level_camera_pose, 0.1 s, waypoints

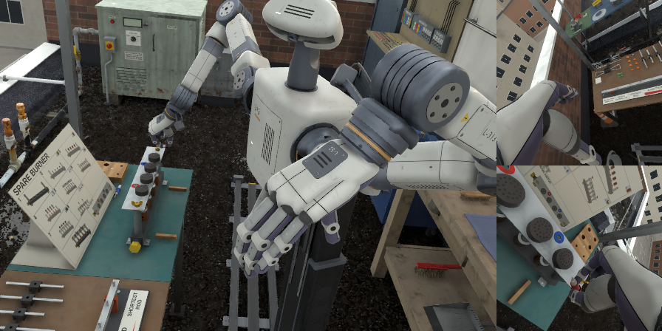R -226 785 1399, 16 93 34, -98 20 -8, 3, tips 15 34 124, 16 58 126, 7 45 64, -10 42 57, -22 41 52. L 83 337 392, 0 100 0, 93 0 37, 96, tips 15 12 123, 21 -106 124, 4 -106 125, -13 -107 122, -28 -104 102. Base. Camera 1832, 5 52 86, 99 -10 0
R443696600516593534402520492003t500500500i500500500m500500500r500500500l500500500 L521584348500600500593500537096t500500500i500500500m500500500r500500500l500500500 B500500500

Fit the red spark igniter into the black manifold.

R437693595515595528403519485000t501505499i501495499r500500501l501500500 B500499500
